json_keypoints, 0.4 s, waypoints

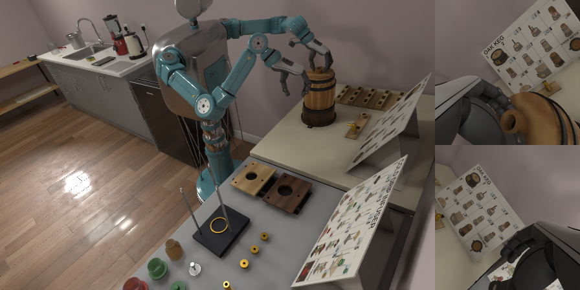R 591 -174 1110, 7 -2 -100, 99 15 7, 40, tips 15 19 124, 24 74 125, 6 75 126. L 579 196 1035, 0 0 -100, -100 -2 0, 32, tips 15 -23 124, 24 -69 126, 6 -70 125. Base. Camera 881 -999 1575, -53 60 -60, 83 52 -21
{"right": {"points": [582.0, -171.1, 1229.7, 561.1, -178.0, 1108.0, 620.5, -169.1, 1112.1], "thumb": [14.8, 19.3, 124.3], "index": [23.5, 74.2, 125.2], "middle": [6.1, 74.7, 125.5]}, "left": {"points": [579.2, 196.2, 1155.2, 553.5, 195.8, 1035.2, 605.3, 196.8, 1035.3], "thumb": [14.8, -22.9, 124.1], "index": [24.3, -69.3, 125.6], "middle": [6.5, -70.1, 125.1]}, "base": [0.0, 0.0, 0.000]}

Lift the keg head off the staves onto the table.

{"right": {"points": [582.1, -171.1, 1229.7, 561.1, -178.1, 1107.9, 620.6, -169.1, 1112.1], "thumb": [14.9, 19.3, 124.3], "index": [24.0, 74.3, 125.2]}, "left": {"points": [579.2, 196.4, 1160.3, 560.9, 196.1, 1040.3, 597.7, 196.8, 1040.3], "thumb": [15.9, -37.2, 120.8], "index": [23.1, -60.5, 123.6], "middle": [6.4, -63.5, 123.6]}}
